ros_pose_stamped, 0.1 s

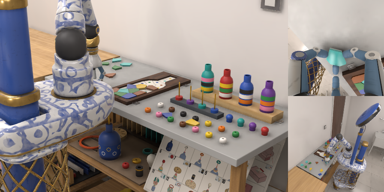R 332 254 14, -1 1 -100, 52 -85 -1, 39, tips 0 -30 132, 24 13 133, -23 13 133. Base. Camera -812 -1275 708, 64 67 -36, 72 -69 0
pose: {position: {x: 0.3316, y: 0.2538, z: 0.0141}, orientation: {x: -0.962, y: -0.273, z: 0.004, w: 0.004}}
gripper: {position: 0.0391}
thumb: {thumb_x: 0.0000, thumb_y: -0.0295, thumb_z: 0.1325}
index: {index_x: 0.0236, index_y: 0.0130, index_z: 0.1328}
middle: {middle_x: -0.0230, middle_y: 0.0126, middle_z: 0.1328}
base: {forward: 0.0000, left: 0.0000, turn_left: 0.000}

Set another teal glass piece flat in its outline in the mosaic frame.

pose: {position: {x: 0.3385, y: 0.2485, z: 0.0348}, orientation: {x: -0.957, y: -0.289, z: 0.019, w: 0.002}}
gripper: {position: 0.0242}
thumb: {thumb_x: 0.0000, thumb_y: -0.0274, thumb_z: 0.1315}
index: {index_x: 0.0186, index_y: 0.0113, index_z: 0.1307}
middle: {middle_x: -0.0185, middle_y: 0.0106, middle_z: 0.1310}
base: {forward: 0.0000, left: 0.0002, turn_left: 0.000}
